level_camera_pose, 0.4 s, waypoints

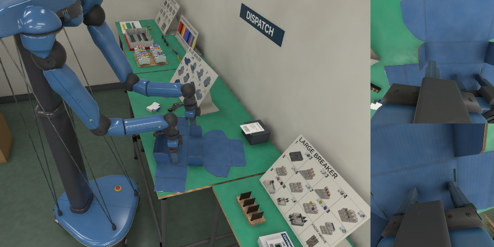R -10 1059 1063, 14 99 -1, -4 0 -100, 80. L 83 978 1201, 19 98 -1, -24 3 -97, 0. Base. Camera 1076, 2 63 78, 100 -4 0
R498765516514599499496500400080 L521744550519598499476503403000 B500500500

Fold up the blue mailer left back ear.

R498768516514599499496500400080 L522744553520598496431511429040
